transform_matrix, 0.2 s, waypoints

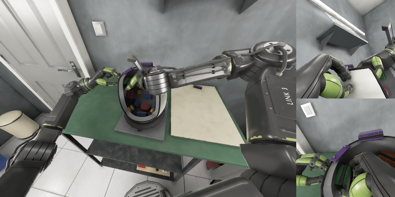R 514 -26 226, 40 66 -63, 87 -50 3, 26, tips 10 24 122, 13 85 123, 6 45 63, -10 43 56, -22 42 51. L 547 18 235, -26 -91 -31, -32 39 -86, 10, tips 15 -33 124, 22 -56 123, 6 -60 125, -10 -40 66, -21 -39 59. Base. Camera 104 -21 501, 71 -18 -68, -24 -97 0
right matrix: 0.295 0.866 0.403 0.514 0.559 -0.499 0.663 -0.026 0.775 0.030 -0.631 0.226; gripper: 0.026; thumb: 0.010 0.024 0.122; index: 0.013 0.085 0.123; middle: 0.006 0.045 0.063; ring: -0.010 0.043 0.056; little: -0.022 0.042 0.051
left matrix: -0.911 -0.324 -0.257 0.547 0.122 0.386 -0.915 0.018 0.395 -0.864 -0.312 0.235; gripper: 0.010; thumb: 0.015 -0.033 0.124; index: 0.022 -0.056 0.123; middle: 0.006 -0.060 0.125; ring: -0.010 -0.040 0.066; little: -0.021 -0.039 0.059
base: 0.000 0.000 0.000

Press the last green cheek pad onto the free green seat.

right matrix: 0.283 0.871 0.403 0.518 0.558 -0.491 0.669 -0.018 0.780 0.036 -0.625 0.229; gripper: 0.012; thumb: 0.020 0.071 0.099; index: 0.024 0.023 0.098; little: -0.021 0.042 0.050
left matrix: -0.910 -0.318 -0.265 0.543 0.127 0.394 -0.910 0.010 0.393 -0.862 -0.318 0.232; gripper: 0.013; index: 0.024 -0.063 0.126; ring: -0.010 -0.040 0.067
